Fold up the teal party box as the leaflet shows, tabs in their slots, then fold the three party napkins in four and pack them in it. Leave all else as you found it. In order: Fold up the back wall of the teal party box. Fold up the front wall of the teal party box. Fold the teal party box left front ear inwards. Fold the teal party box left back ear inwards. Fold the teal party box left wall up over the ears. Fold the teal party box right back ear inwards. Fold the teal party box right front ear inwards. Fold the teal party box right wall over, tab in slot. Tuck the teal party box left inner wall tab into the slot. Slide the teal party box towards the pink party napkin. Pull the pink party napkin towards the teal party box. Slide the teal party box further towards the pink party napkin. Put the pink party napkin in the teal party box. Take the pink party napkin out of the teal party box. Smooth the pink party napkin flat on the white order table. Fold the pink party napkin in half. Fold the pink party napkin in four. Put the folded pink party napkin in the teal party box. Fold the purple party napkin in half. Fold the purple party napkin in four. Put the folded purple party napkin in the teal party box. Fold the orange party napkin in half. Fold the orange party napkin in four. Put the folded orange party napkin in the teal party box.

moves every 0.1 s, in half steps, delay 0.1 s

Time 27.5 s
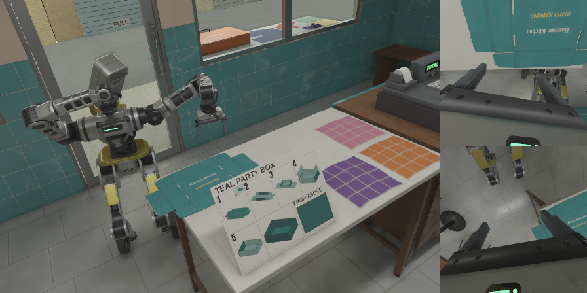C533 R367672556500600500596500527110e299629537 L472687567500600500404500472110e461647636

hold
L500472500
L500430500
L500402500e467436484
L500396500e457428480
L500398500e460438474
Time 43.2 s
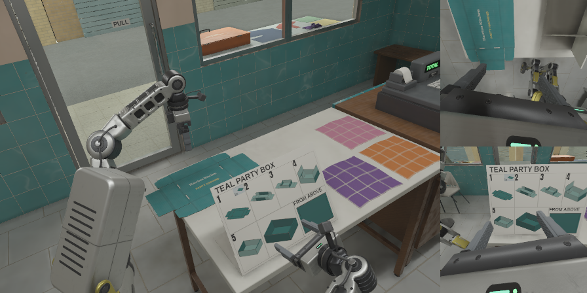C533 R527672401451530582583485554084e504671304 L454642485500600500528500404110e399621455

R460506489482516524492
R460508489482516524500
R460508489482516524491
R462508491482514524500
R462506491482514524492
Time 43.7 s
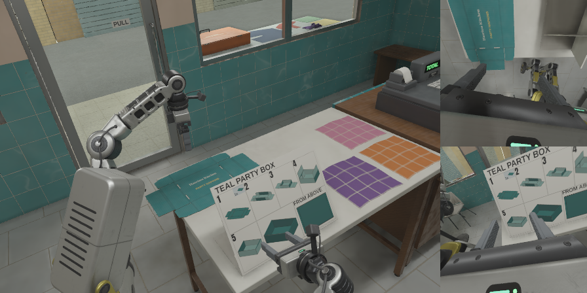C533 R517674398457534584590513541067e504669291 L454642485500600500528500404110e399621455

R460506489480516523500
R461506488480516523491
R461506488482516524500
R462506491482516524492
R462506491482514524500e487468480
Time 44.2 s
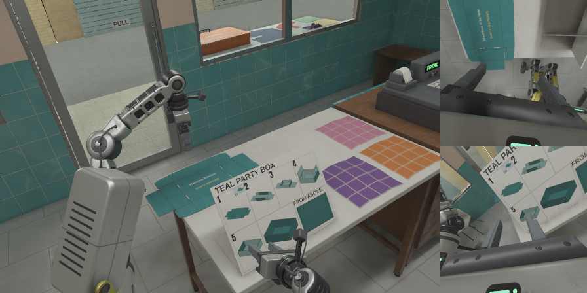C533 R506676395461539583589539523042e501664282 L454642485500600500528500404110e399621455

R460508489482514524491
R460508489480516523500
R467506490483514519500
R484502495491506511500
R496502499
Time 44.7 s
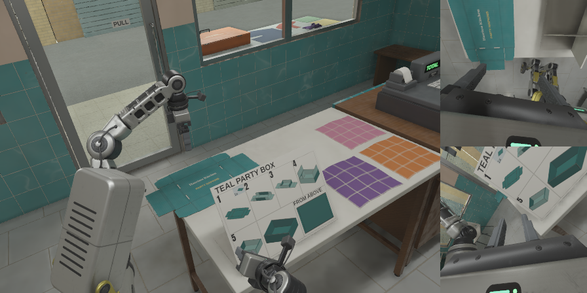C533 R496677393464545582581558504033e498657278 L454642485500600500528500404110e399621455

hold
R500500500500500500500
hold
B500500498
B499500490
B498500477
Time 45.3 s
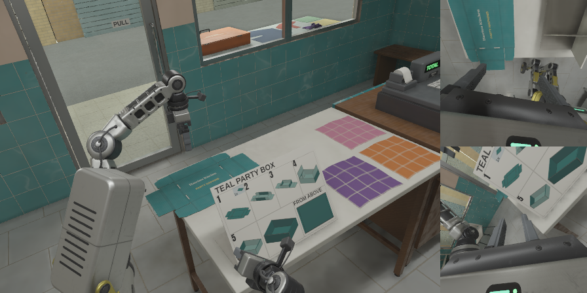C533 R496677392464545582581559504033e497657277 L455642485500600500528500404110e400621455

L501500498 B497500463
R501500498 B496500451
B495500442
R500500497 L501500498 B495500434
B494501428
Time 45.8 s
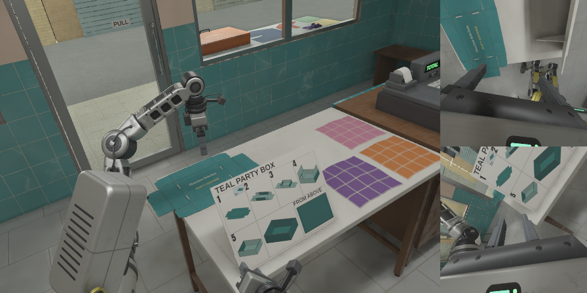C533 R500677375478544587580559490033e479657260 L475642474500600500511500401110e417621453

B494501425
L500498500 B494501425
B494500428
B495500433
B496500440
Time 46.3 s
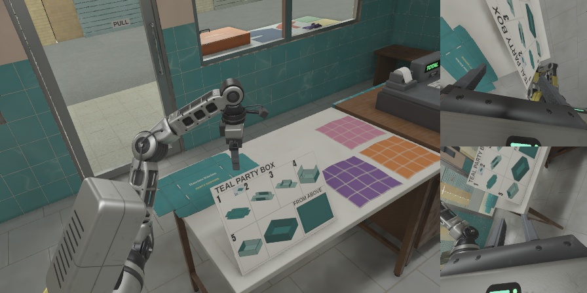C533 R500677347503544590574559468033e448657242 L503642449500600500484500401110e442621444

B496500449
B497500461
L499500502 B498500474
R500500503 B499500487
R502500504 L498502503 B498500495
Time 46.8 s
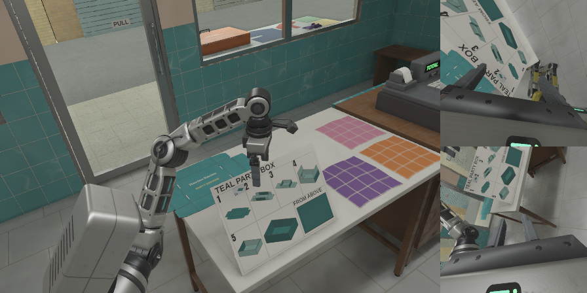C533 R496677332516544588568559457033e432657237 L515642432500600500469500405110e452621438

L498500503 B496500497
B492500493
B488500488
B484500484
B481501481
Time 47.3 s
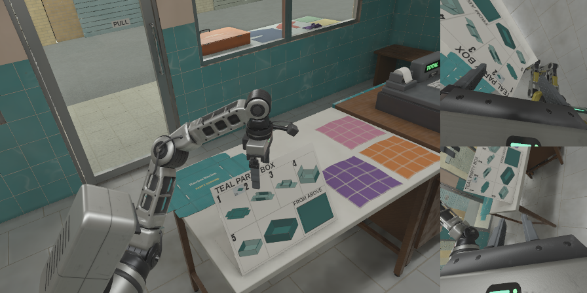C533 R492677330519544588567559456033e424657238 L514642430500600500466500406110e450621438

B477501477
R498500499 L500500500 B473501473
B470501469
B467501466
L501500498 B463501463
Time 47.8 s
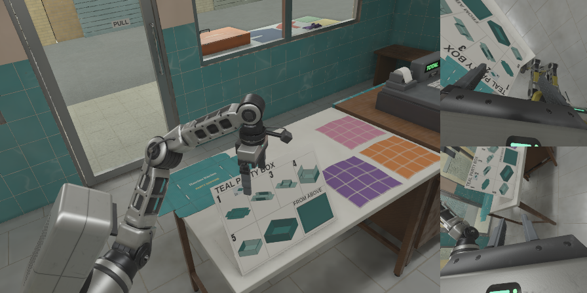C533 R476677326527544585562559449033e397657241 L508642423500600500457500410110e445621438

B460501460
B457502457
R500500500 B454502453
B450502450
B448502447
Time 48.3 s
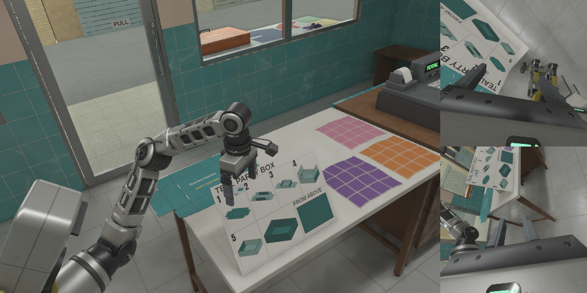C533 R450677322541544580553559440033e357657252 L497642413500600500443500418110e437621437

B445503445
R500500500 B443503442
B440503440
B438504438
L500500500 B436504435
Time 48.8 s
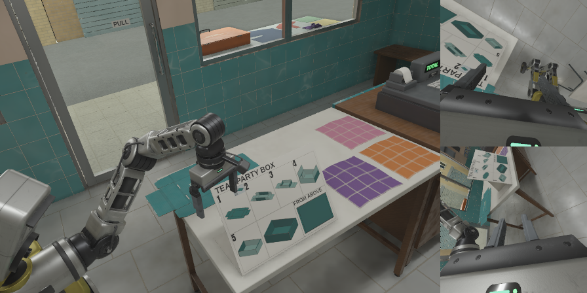C533 R414677324557544569539559430033e307657276 L479642402500600501426500432110e426621440

B434504433
B432504431
B430505430
B429505429
B428505427
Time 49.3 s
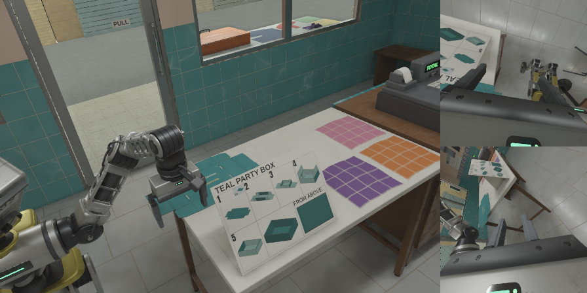C533 R374677337573544552520559422033e257657318 L457642395500600500411500453110e415621445

B427505426
R500500500 B426505425
B425505424
B424505424
B424505424
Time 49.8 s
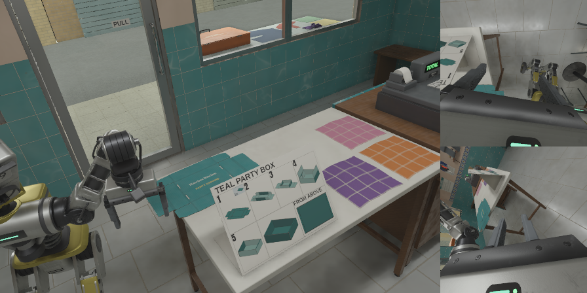C533 R334677362585544529497559419033e217657377 L431642395500600500402500480110e404621454

B424505423
B424506423
B424506423
B425505424
B425505425
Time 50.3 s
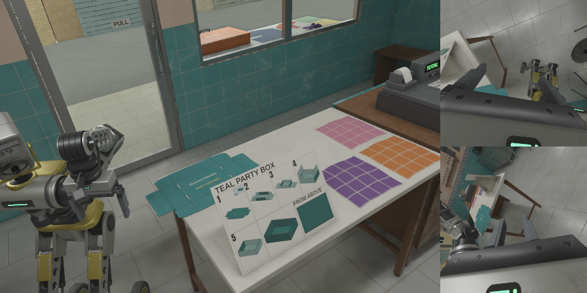C533 R303677398590544504474559424033e195657446 L405642402500600500400500509110e396621466

B426505425
B427505426
B428505427
B429505429
B431504430
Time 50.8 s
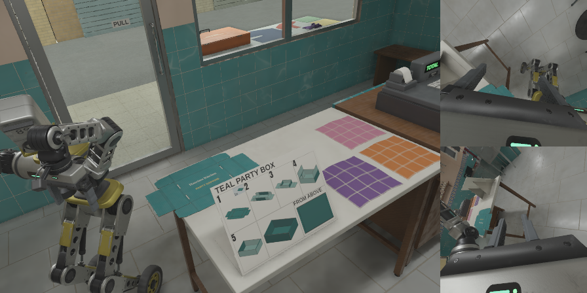C533 R284677440587544479454559434033e194657516 L383642415500600500407500537110e393621479

B433504432
B434504434
B436504436
B438504438
B441503440
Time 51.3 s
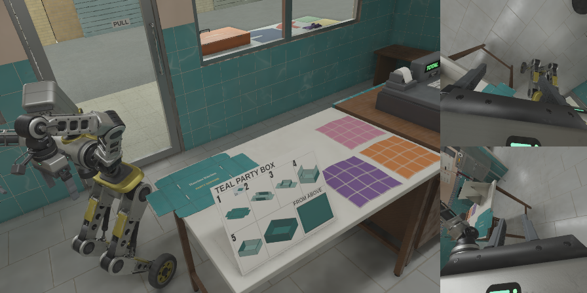C533 R277677481579544458439559448033e209657576 L367641432500600500419500559110e393621492

B443503442
B446503445
R501500498 B449502448
B452502451
B454502454
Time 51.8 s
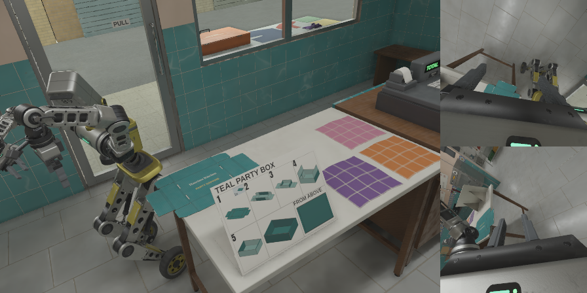C533 R280677515568544442429559462033e232657621 L357642449500600500433500574110e395621501

B457502457
B461501460
B464501464
B467501467
L503500500 B471501471
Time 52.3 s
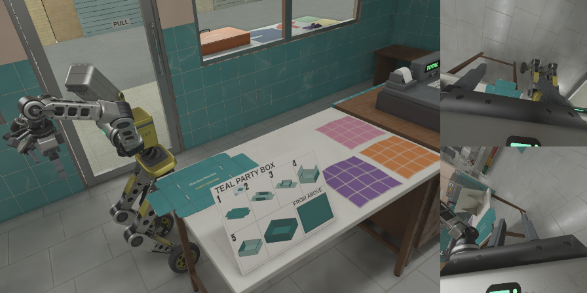C533 R286677539559544432424559473033e254657651 L353642462500600500445500584110e398621508

B474501474
B478500478
R501500498 B482500481
B485500485
L501502498 B489500489
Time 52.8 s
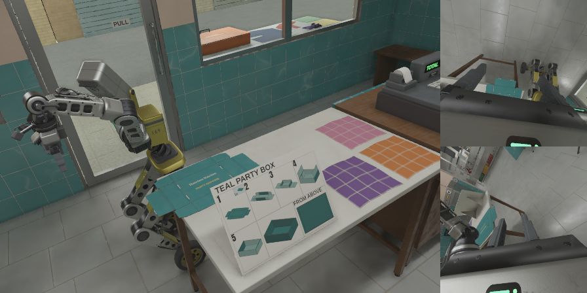C533 R291677552553544427422559480033e268657665 L351641470500600500453500588110e400621512

B493500493
hold
B499500501
B500500506
B500500513
